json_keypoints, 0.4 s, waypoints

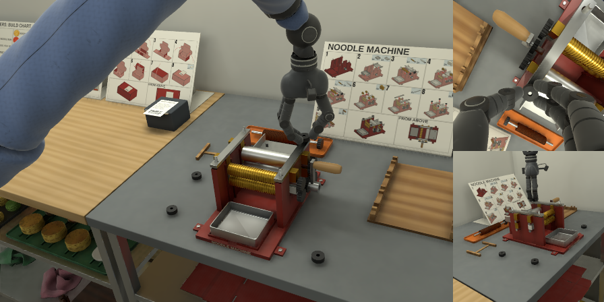R 470 -877 183, 1 0 -100, 6 100 0, 16, tips 0 -20 176, 15 17 177, -15 19 177. Base. Camera -506 -666 760, 85 -1 -52, -7 -99 -11
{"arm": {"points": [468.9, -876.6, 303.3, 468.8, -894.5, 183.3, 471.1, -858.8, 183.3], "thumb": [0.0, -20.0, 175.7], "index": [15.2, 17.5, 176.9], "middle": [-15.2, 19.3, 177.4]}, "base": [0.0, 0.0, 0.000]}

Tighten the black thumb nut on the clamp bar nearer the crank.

{"arm": {"points": [468.5, -875.1, 303.2, 461.0, -882.1, 183.2, 476.3, -868.0, 183.2], "thumb": [0.0, 3.3, 164.4], "index": [15.2, 2.2, 170.2], "middle": [-15.2, -1.0, 169.1]}, "base": [0.1, 0.0, 0.000]}
